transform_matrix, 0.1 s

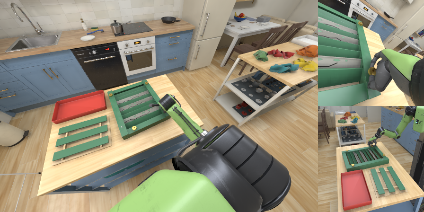R 454 -327 52, 0 0 -100, 75 -66 0, 9, tips 12 30 107, 23 63 108, 6 44 71, -10 41 64. Base. Head -35 52. Camera 112 -43 650, 51 -35 -79, -57 -82 0
matrix: 0.658 0.753 -0.002 0.454 0.753 -0.658 -0.001 -0.327 -0.002 -0.001 -1.000 0.052; gripper: 0.009; thumb: 0.012 0.030 0.107; index: 0.023 0.063 0.108; middle: 0.006 0.044 0.071; ring: -0.010 0.041 0.064
base: 0.000 0.000 0.000
head: -0.609 0.906

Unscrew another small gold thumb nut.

matrix: 0.658 0.753 -0.002 0.454 0.753 -0.658 -0.002 -0.327 -0.003 0.000 -1.000 0.052; gripper: 0.000; thumb: 0.009 0.038 0.105; index: 0.025 0.057 0.106; ring: -0.010 0.041 0.063
head: -0.608 0.906
